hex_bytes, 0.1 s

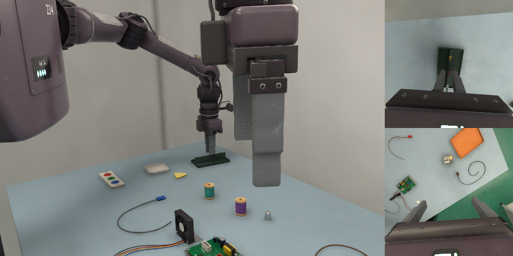R 51 108 319, 0 100 0, 1 0 -100, 110. L 44 423 1222, 0 100 0, 38 0 -93, 18. Base. Camera 1269, -1 27 96, 100 5 0

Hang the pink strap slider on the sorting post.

8008008008008008000008037FE8288007FF7E4D66800800800
